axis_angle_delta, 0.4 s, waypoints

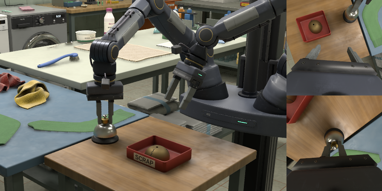R 610 -234 67, 0 0 -100, 71 -70 0, 23. L 476 -54 131, 40 -24 -88, -52 -85 0, 90. Camera 1676 624 581, -79 -53 -30, -56 83 2

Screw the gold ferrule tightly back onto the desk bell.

right position: 0.0 0.0 0.0; rotation: 0.00 0.01 -1.00 6.5; gripper: 3.3
left position: 0.0 0.0 0.0
